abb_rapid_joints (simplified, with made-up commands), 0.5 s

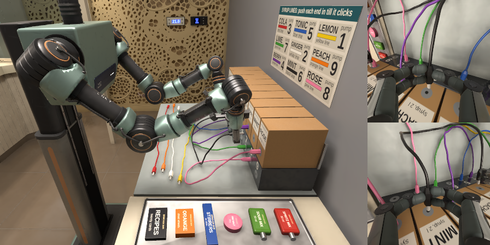R joints 38 -6 83 22 -110 -77, 607 -92 164, 12 44 -89, -3 90 44, 8, tips 0 -14 130, 12 11 131, -12 11 131. L joints 34 -5 86 23 -107 -78, 603 99 148, 17 -45 -88, 4 89 -45, 8, tips 0 14 130, 12 -11 131, -12 -11 131. Torso joints 722. Base. Camera 448 -789 592, -4 88 -47, 100 3 -3
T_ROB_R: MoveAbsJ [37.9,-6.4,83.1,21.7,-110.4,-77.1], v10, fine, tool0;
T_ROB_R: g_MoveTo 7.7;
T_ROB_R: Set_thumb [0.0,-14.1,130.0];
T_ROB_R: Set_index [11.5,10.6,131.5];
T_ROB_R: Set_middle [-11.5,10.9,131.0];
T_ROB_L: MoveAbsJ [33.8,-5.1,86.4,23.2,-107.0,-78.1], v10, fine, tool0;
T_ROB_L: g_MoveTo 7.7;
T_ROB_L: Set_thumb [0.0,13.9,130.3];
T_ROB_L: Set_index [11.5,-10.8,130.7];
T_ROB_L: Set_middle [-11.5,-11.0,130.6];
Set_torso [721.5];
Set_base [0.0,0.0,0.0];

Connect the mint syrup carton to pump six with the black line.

T_ROB_R: MoveAbsJ [45.0,-11.6,67.7,7.1,-108.6,-81.6], v150, fine, tool0;
T_ROB_R: g_MoveTo 0.0;
T_ROB_R: Set_thumb [0.0,5.9,114.9];
T_ROB_R: Set_index [11.5,-6.2,119.6];
T_ROB_R: Set_middle [-11.5,-7.0,120.0];
T_ROB_L: MoveAbsJ [37.5,-11.2,63.7,3.8,-94.9,-85.6], v300, fine, tool0;
T_ROB_L: g_MoveTo 0.0;
T_ROB_L: Set_thumb [0.0,-5.2,116.1];
T_ROB_L: Set_index [11.5,6.2,117.7];
T_ROB_L: Set_middle [-11.5,6.0,120.6];
